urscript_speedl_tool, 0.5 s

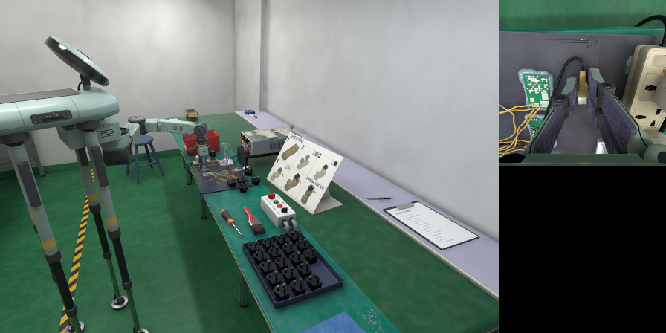R -281 763 1673, 0 100 0, -34 0 94, 14. Base. Camera 781, 0 41 91, 100 0 0

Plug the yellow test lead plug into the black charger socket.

speedl(in_tool([0.000, 0.000, -0.029, 0.00, 0.00, 0.00]), a=5)
rq_move(254)
set_base([0.000, 0.000, 0.000])
